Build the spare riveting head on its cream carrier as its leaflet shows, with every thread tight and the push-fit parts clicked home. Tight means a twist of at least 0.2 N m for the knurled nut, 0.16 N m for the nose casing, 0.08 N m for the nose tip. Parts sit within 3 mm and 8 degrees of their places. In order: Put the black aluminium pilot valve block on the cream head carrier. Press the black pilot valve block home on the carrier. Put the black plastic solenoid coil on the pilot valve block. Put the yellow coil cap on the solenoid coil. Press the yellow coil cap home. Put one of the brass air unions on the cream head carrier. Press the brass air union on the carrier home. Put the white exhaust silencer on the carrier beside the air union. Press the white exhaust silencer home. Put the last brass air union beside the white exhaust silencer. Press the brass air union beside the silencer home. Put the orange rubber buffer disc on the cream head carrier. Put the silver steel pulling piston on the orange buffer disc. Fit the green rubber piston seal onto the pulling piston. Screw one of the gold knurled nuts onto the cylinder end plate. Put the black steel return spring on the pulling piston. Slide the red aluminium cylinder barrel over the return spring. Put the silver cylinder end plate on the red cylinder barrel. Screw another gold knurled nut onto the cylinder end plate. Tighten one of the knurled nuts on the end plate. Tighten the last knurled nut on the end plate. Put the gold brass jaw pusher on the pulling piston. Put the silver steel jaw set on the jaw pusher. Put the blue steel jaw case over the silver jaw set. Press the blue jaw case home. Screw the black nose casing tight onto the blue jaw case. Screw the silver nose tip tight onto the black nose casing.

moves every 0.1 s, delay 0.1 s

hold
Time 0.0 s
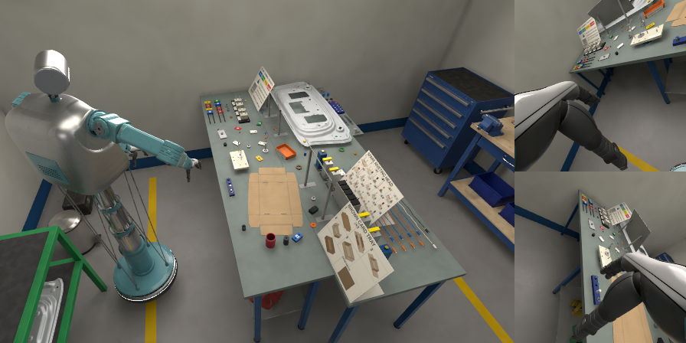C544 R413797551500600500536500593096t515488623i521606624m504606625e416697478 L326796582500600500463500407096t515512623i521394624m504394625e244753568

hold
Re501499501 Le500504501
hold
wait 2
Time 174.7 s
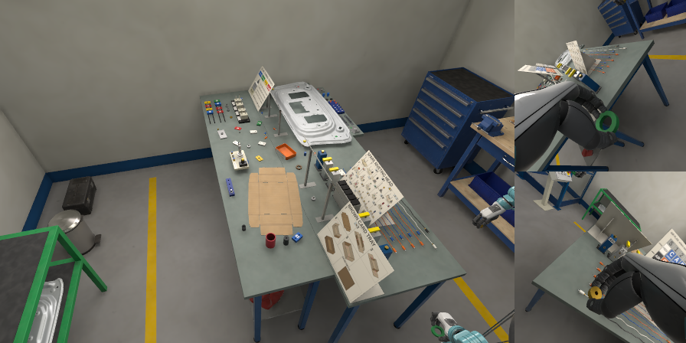C544 R794808461500600500401500487018t515529624i524563626m506562625e884766444 L678809340500600501490501400036t515480625i524429625m506429625e698762249

B507572460
B507573460
B507573460
B508573460
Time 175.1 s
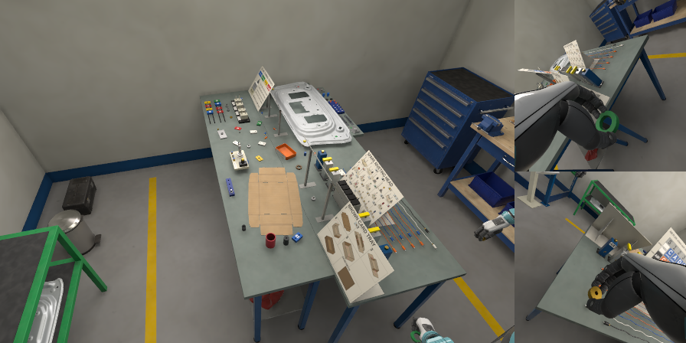C544 R785808442500600500400500499018t515529624i524563626m506562625e873766414 L655809336500600501478501402036t515480625i524429625m506429625e664762243

B508573460
B507572460
B507571461
Lt499495499 B507570462
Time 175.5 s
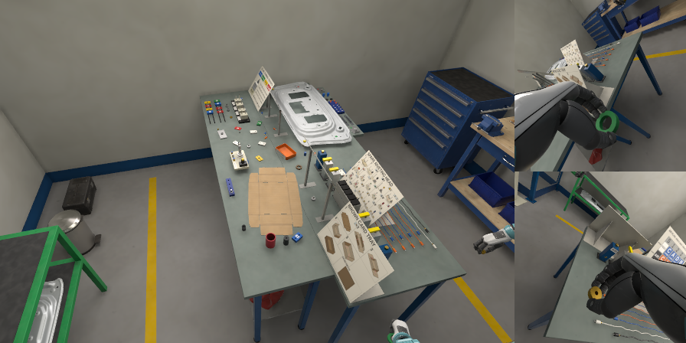C544 R774808424500600500401500512018t515529624i524563626m506562625e858766385 L632809334500600501467501406036t515480625i524429625m506429625e630762242

B507568463
B506565464
B506563466
Rt500507498 B506560467
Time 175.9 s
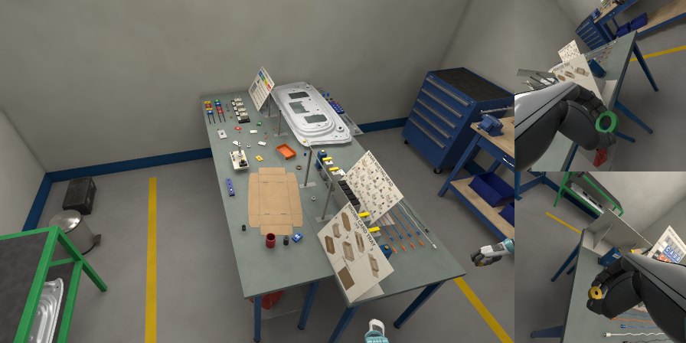C544 R760808407500600500403500524018t515529624i524563626m506562625e841766361 L609809336500600501455501411036t514480624i524429625m506429625e599762244

B505557469
B505554471
B505550473
B504546475
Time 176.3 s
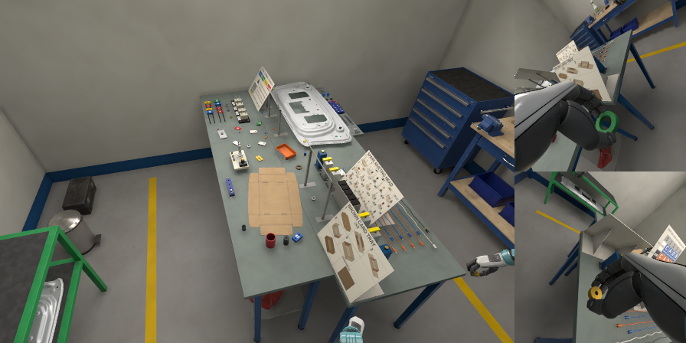C544 R751808398500600500405500531018t515529624i524562626m506562625e825766343 L594809338500600501448501414036t514480624i524429625m506429625e573762248

B503542477
B503537479
Lt501495499 B503533482
B502528484
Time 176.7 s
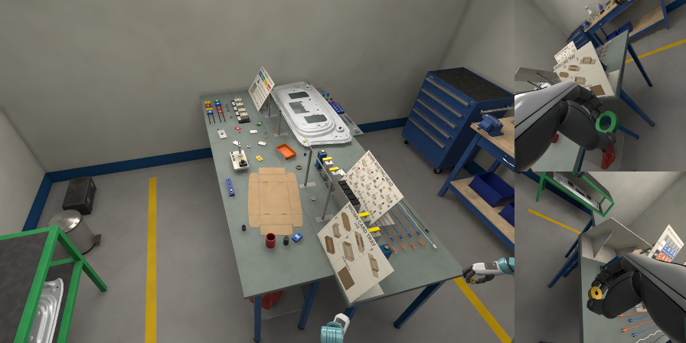C544 R742808390500600499407500537018t515529624i524562626m506562625e813766331 L582809341500600501443501418036t514480624i524429625m506429625e556762252

B502523487
B501519490
B501514493
B501508495
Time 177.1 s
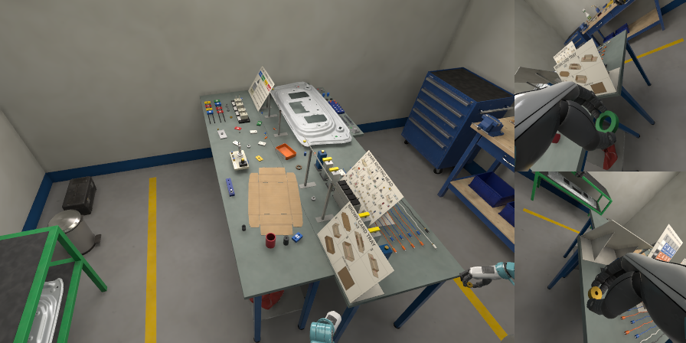C544 R738808387500600499409500540018t515529624i524562626m506562625e806766325 L576809343500600501440501420036t515480624i524429625m506429625e547762255

B500503498
B500503499
B500507497
B499513493
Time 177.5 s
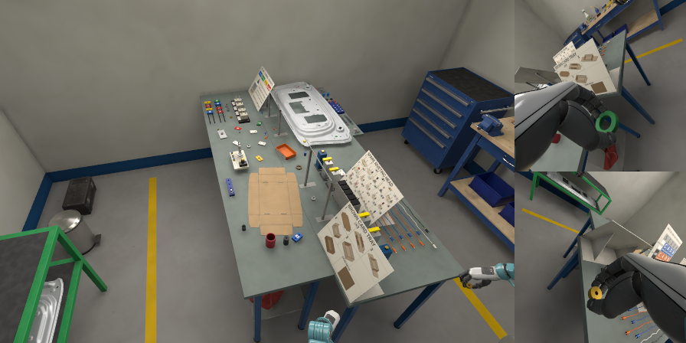C544 R737808386500600499409500541018t515529624i524562626m506562625e805766324 L575809344500600501440501420036t515480624i524429625m506429625e545762256

B499518490
B499523488
B498528485
B498533482
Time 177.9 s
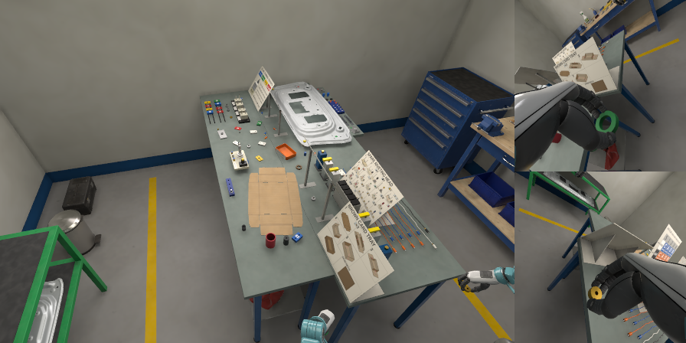C544 R732808381500600499410500544018t515529624i524562626m506562625e798766316 L569809345500600501437501422036t515480624i524429625m506429625e535762258

B498537480
B498541478
B498546475
B498550473
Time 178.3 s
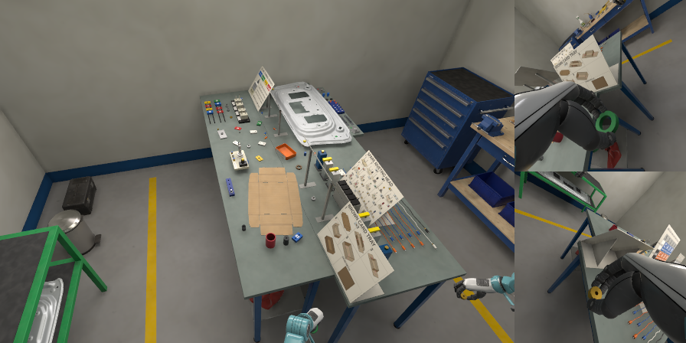C544 R723808372500600499414500550018t515529624i524562626m506562625e784766303 L557809347500600501432501427036t515480624i524429625m506429625e518762263

B498553471
B498556470
B498560468
B498563466
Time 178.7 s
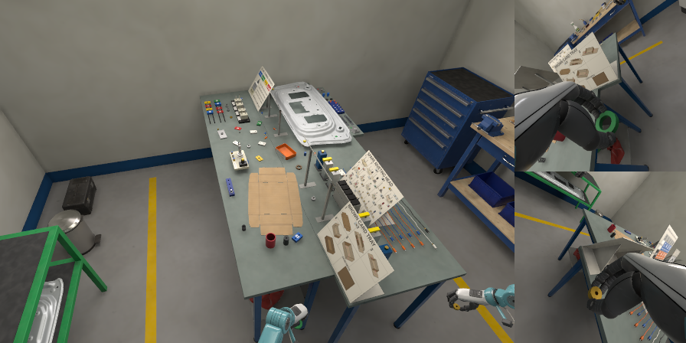C544 R709808361500600499419500558018t515529624i524562626m506562625e763766287 L541809352500600501425501434036t515480624i524429625m506429625e494762271

B498565464
B498568463
B498570463
B498571462
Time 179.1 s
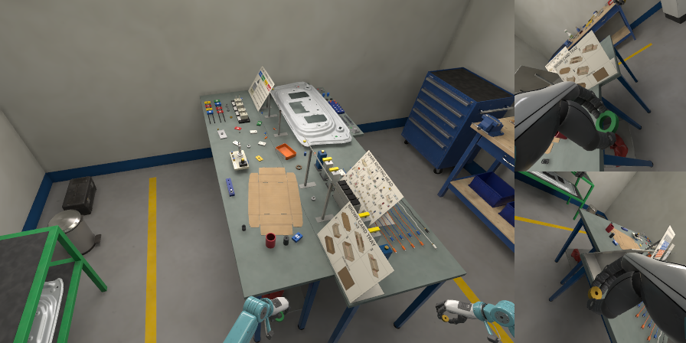C544 R690808350500600499426500567018t515529624i524562626m506562625e736766270 L523809359501600501418501442036t515480624i524429625m506429625e467762285

Lt502495500i499503500 B498572461
B498573460
B498574460
B498574460
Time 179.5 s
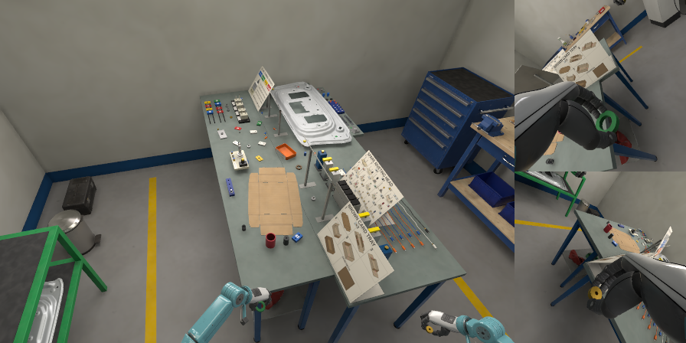C544 R670808340500600499434500575018t515529624i524562626m506562625e705766255 L504809370501600501412501453036t516480625i524429626m506429625e440762302

B498573460
Lt499496499 B498572461
B498572461
B498571462
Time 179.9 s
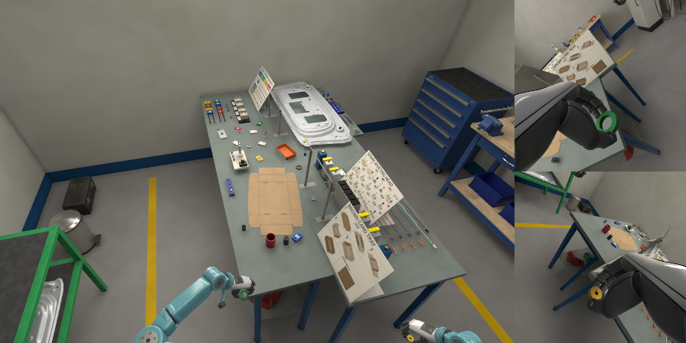C544 R648808333500600500444500583018t515529624i524562626m506562625e673766245 L487809382501600501407501464036t515480624i524429626m506429625e415762323

B498569463
B498566464
B498564465
B498561467
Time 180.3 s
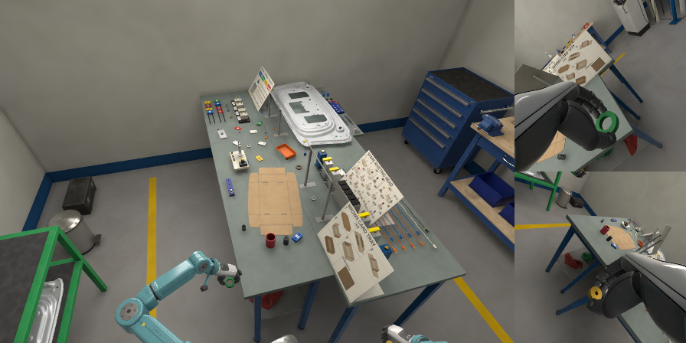C544 R627808329500600500454500589018t515529624i524562626m506562625e642766238 L473809396501600500403501474036t515480624i524429626m506429625e395762345

Rt501507499i499494498 B498559469
B498555470
B498552472
B498548474
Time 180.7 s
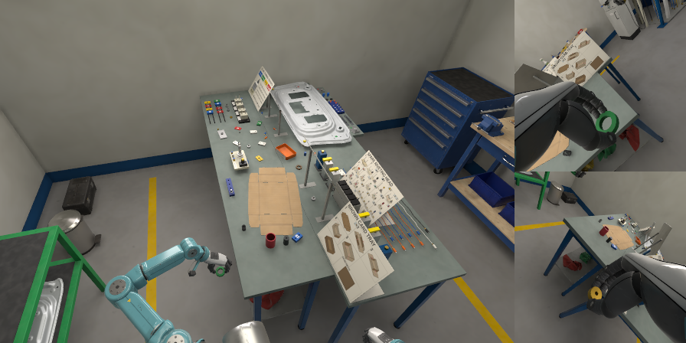C544 R609808327500600499462500592018t515528624i524562625m506561625e616766236 L462809408501600500401501483036t515480624i524429626m506429625e380762365

B498544476
B498539478
B498535481
B498530484
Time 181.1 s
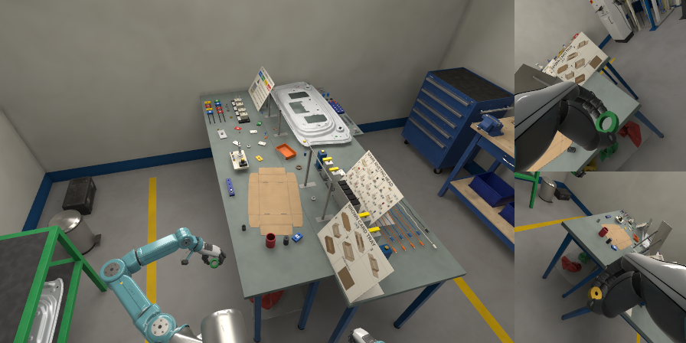C544 R596808327500600499468500595018t515528624i524562625m506561625e597766235 L455809418501600500400501490036t515480624i524429626m506429625e370762380

B498525487
B499520489
B499516491
B500511494
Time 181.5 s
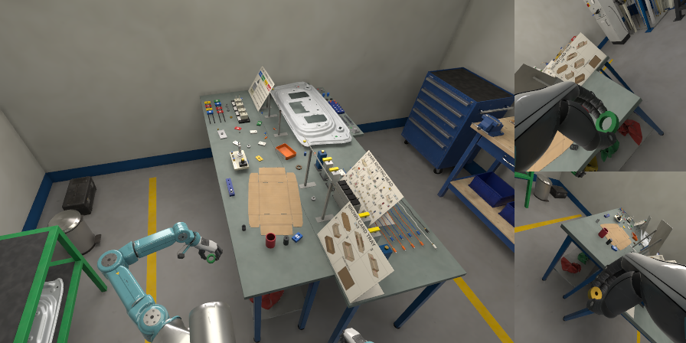C544 R589808327500600499472500596018t515528624i524562625m506561625e587766235 L452809423501600500400501494036t515480624i524429626m506429625e365762388

hold
B500502499
B501505497
B503511494
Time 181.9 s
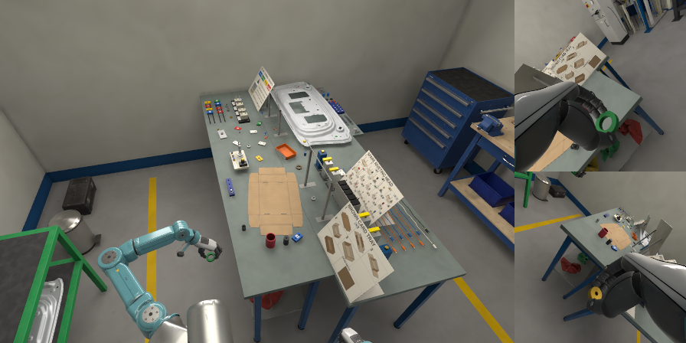C544 R588808327499600500473500596018t515528624i524562625m506561625e585766236 L452809424501600501400501495036t515480624i524429626m506429625e365762390

B505517491
B506523489
B507528486
B509533483
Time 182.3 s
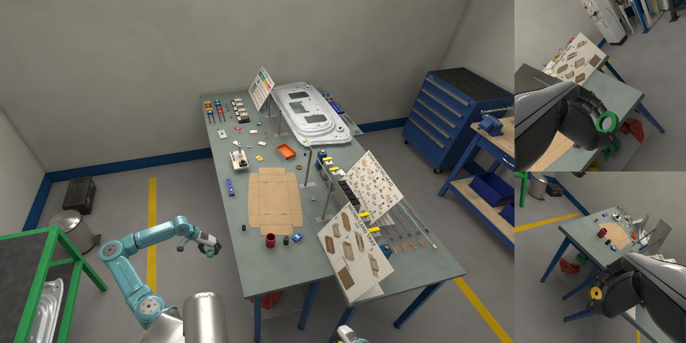C544 R583808331500600500476500597018t515528624i524562625m506561625e577766239 L450809432501600500400501498036t515480624i524429626m506429625e362762401

B511537481
B512542479
B513546476
B515550474
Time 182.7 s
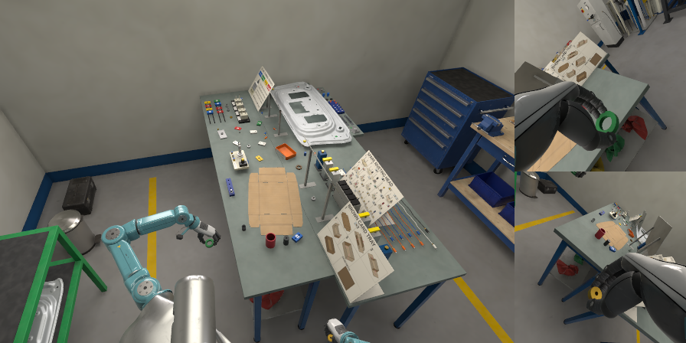C544 R574808337500600500482500598018t515528624i524562625m506561625e561766246 L447809447501600500400501504036t515480624i524429626m506429625e357762422

B516554472
B517557471
B518560469
B519562467
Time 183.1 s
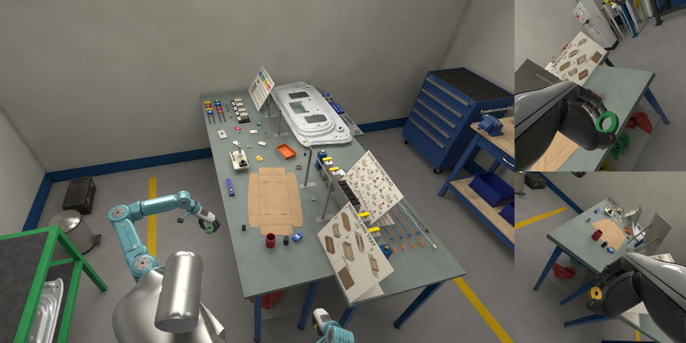C544 R562808348500600500491500600018t515528624i524562625m506561625e541766258 L445809468501600500401501513036t515480624i524429626m506429625e354762451

B520565466
B520567466
B520568465
B521569464
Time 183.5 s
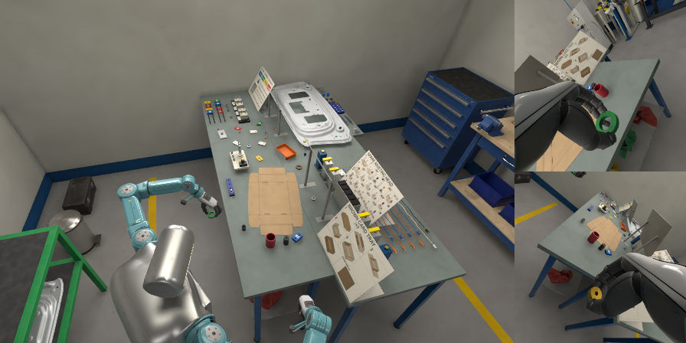C544 R549808362500600500502500600018t515528624i524562625m506561625e519766274 L446809494501600500403501524036t515480624i524429626m506429625e353762486

B521570463
B521570464
B521570464
B521569464
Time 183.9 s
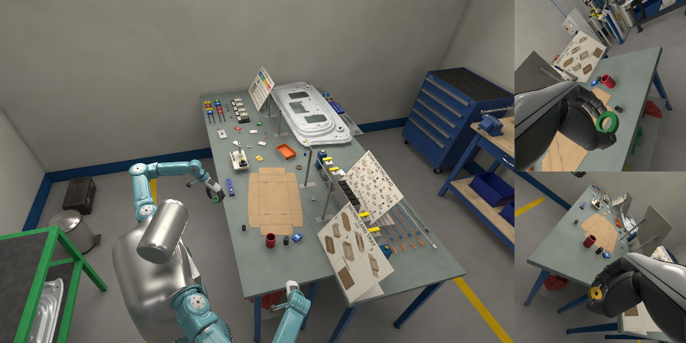C544 R537808377500600500513500599018t515528624i524562625m506561625e498766294 L449809520501600500406501534036t515480624i524429626m506429625e356762523

Rt502508498i499496499 Lt499495499 B521567465
B520566466
B519564467
B519562468
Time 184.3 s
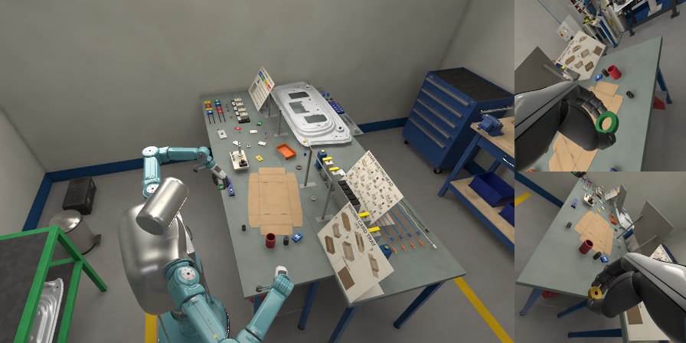C544 R528808393499600500523500597018t516529624i524562626m506561625e479766314 L455809544501600500410501544036t514480624i524429626m506429625e363762557

B518559469
B517556471
B515552473
B514549475
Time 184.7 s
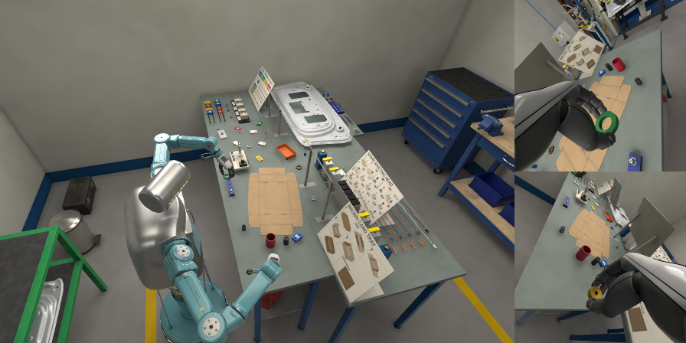C544 R521808407499600500532500595018t516529624i524562626m506561625e466766333 L463809565501600500415501552036t514480624i524429626m506429625e372762586

B513545477
B512540479
B510535481
B508530484
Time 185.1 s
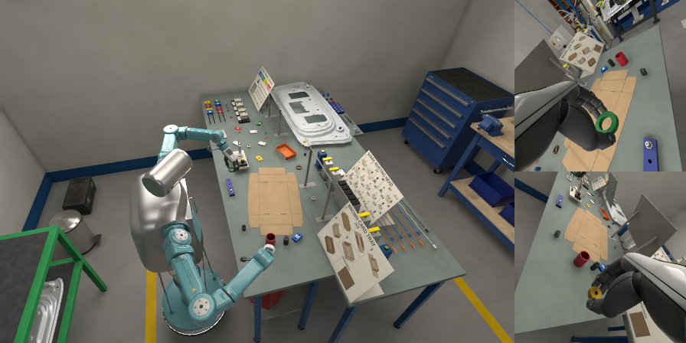C544 R516808419499600500539501592018t516529624i524562626m506561625e457766348 L470809580501600500419501558036t514480624i524429626m506429625e380762606

Rt500507498 B507526487
B506520490
B504515492
B502509495
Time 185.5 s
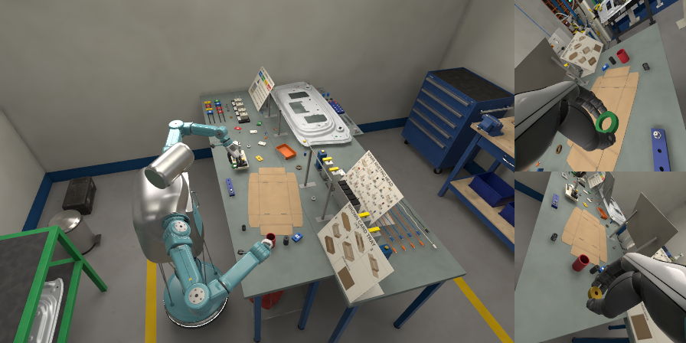C544 R515808424499600500541501591018t515529624i524562626m506561625e453766355 L473809586501600499420501560036t514480624i524429626m506429625e384762616

Lt501496500 B501504498
hold
hold
hold
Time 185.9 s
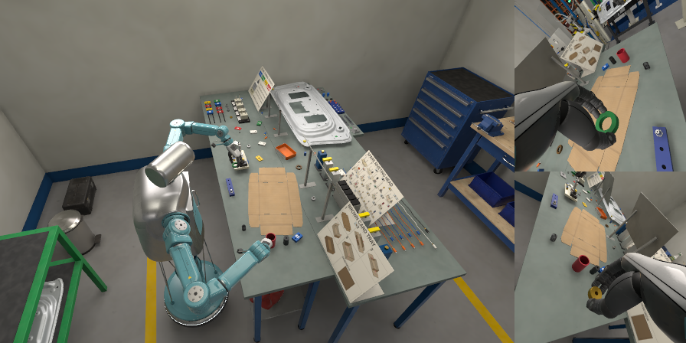C544 R515808424499600500541500591018t515529624i524562626m506561625e452766356 L473809586501600500420501561036t514481624i524429626m506429625e385762617

hold
L500501506500497500500
L500502513500494500500
L500504523500489500500
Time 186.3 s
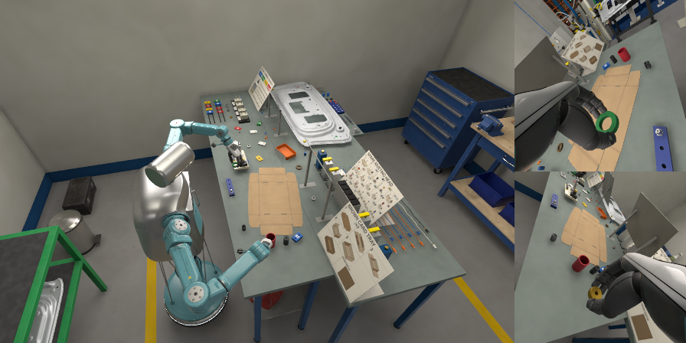C544 R515808424499600500541500591018t515529624i524562626m506561625e452766356 L473810589501600500418501557037t514481624i524429626m506429625e384762617

L501506533500485500500
L501508543500480500500
L501509550500477500500
L502509553500475500500
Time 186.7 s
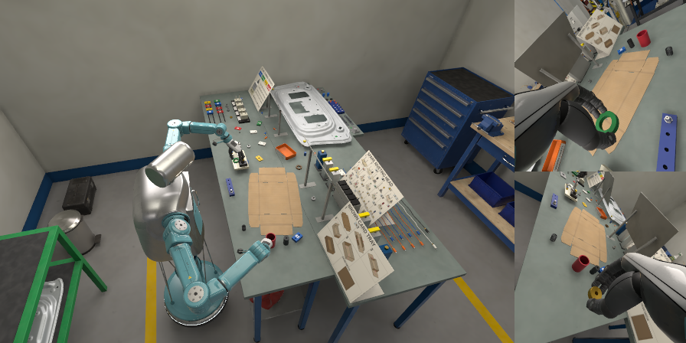C544 R515808424499600500541500591018t515529624i524562626m506561625e452766356 L473813606501600499406501533037t514481624i524429626m506429625e380763616

L501510554500475500500t501495499
L501510554500475500500t501494499m500502500
L501510554500475500500
L502509553501474500500
